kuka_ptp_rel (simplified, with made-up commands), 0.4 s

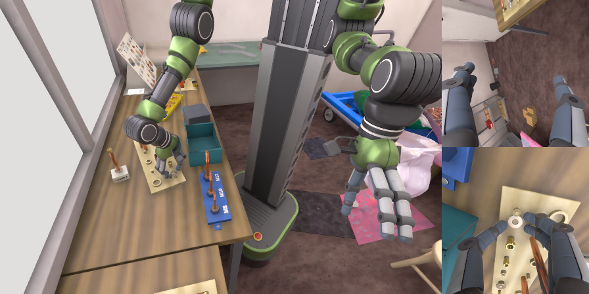R joints -9 16 40 9 -95 11, 409 -154 29, 0 0 -100, 100 -8 0, 26, tips 0 -22 145, 12 21 146, -12 21 146. L joints 29 -23 122 0 -94 1, 380 388 273, 62 35 -70, -61 -35 -71, 126, tips 0 75 145, 12 -74 147, -12 -74 147. Torso joints 843. Base. Camera 697 317 601, -58 -49 -65, -65 76 1

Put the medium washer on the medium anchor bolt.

R: PTP_REL {A1 0.00, A2 0.03, A3 -0.06, A4 0.00, A5 0.02, A6 -0.01}
R: GRIP(13.4)
R: SET_thumb({thumb_x 0.0, thumb_y 4.9, thumb_z 0.0})
R: SET_index({index_x 0.0, index_y -5.3, index_z 0.0})
R: SET_middle({middle_x 0.0, middle_y -4.8, middle_z 0.0})
